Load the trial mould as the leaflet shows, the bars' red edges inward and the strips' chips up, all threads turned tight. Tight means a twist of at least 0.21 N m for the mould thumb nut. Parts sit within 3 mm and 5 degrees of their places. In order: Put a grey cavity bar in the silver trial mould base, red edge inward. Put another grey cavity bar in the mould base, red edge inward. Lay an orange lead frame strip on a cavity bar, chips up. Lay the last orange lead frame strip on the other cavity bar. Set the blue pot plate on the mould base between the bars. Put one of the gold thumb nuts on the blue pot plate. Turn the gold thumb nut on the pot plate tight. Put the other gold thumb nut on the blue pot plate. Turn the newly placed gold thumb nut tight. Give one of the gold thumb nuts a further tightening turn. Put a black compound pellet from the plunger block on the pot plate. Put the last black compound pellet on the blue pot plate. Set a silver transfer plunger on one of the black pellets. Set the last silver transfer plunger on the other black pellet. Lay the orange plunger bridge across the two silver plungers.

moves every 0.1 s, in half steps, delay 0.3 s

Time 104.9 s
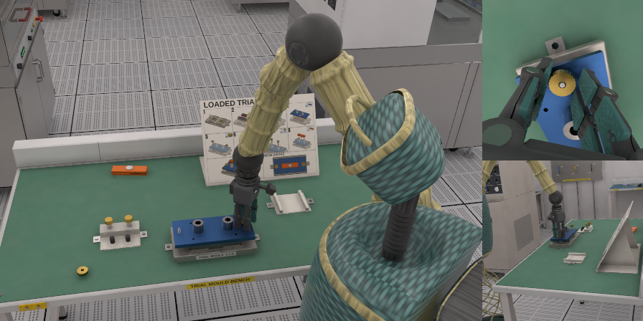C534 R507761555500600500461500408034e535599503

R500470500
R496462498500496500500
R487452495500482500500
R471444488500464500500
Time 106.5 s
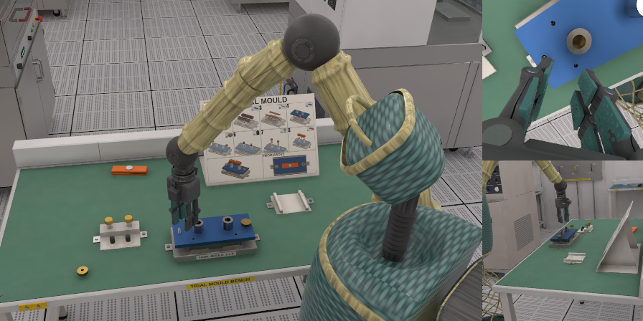C534 R461749539501600500587500450034e535600507

R411516468498410501500e464556551
R410516467499410503500e462562547
R409516465499410503500e457566543
R406518464501410502500e454572538
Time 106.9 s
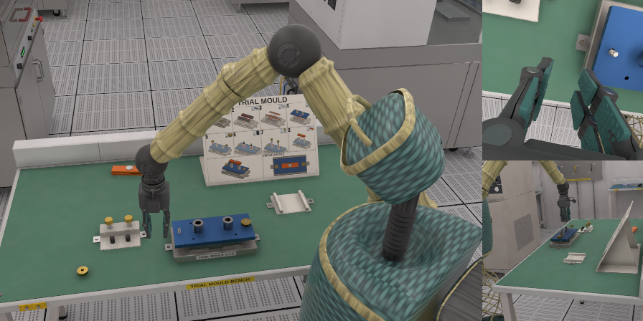C534 R441752532501600500599499516034e528610518

R403518464501412502500
R401522463499414503500
R401524463499416503500
R403532464498422501500
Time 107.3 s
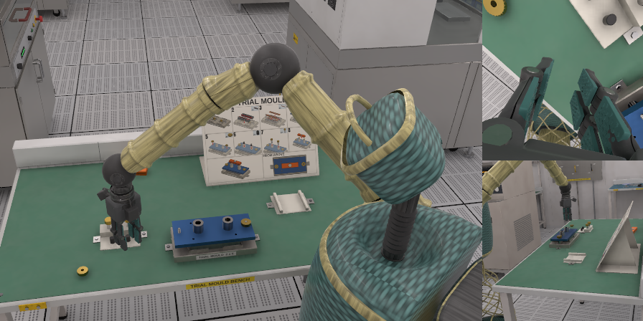C534 R421755525501600500567499575034e519625527

R410542467498430501500
R428548471501444502500
R456544481502464503500e468562495
R482534491499480503500e486538505
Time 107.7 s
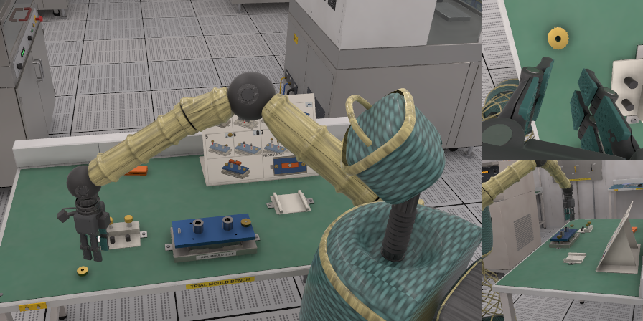C534 R400761518501600500513500599034e506644530

hold
R500504500
hold
hold
